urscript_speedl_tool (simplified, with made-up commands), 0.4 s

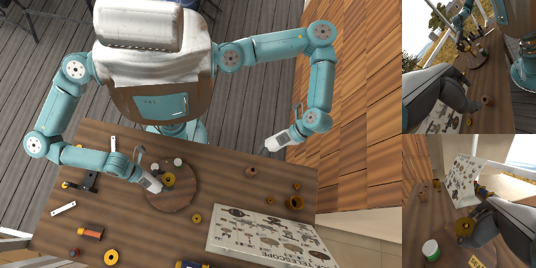R -108 986 168, 47 83 29, 54 0 -84, 32, tips 14 15 124, 16 79 125, 6 46 62. L 274 898 271, -1 100 0, 90 1 43, 29, tips 15 -17 124, 15 -78 125, 6 -43 74. Base. Camera 1122, 2 94 34, 100 -2 0

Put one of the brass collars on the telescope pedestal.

right: speedl(in_tool([-0.007, 0.000, 0.011, 0.00, 0.00, 0.00]), a=5)
right: rq_move(209)
right: set_thumb([0.000, 0.000, 0.000])
right: set_index([0.000, 0.000, 0.000])
right: set_middle([0.000, 0.000, 0.000])
left: speedl(in_tool([0.000, 0.000, 0.000, 0.00, 0.00, 0.00]), a=5)
left: rq_move(179)
left: set_thumb([0.000, 0.000, 0.000])
left: set_index([0.000, 0.000, 0.000])
left: set_middle([0.000, 0.000, 0.000])
set_base([0.000, 0.000, 0.000])
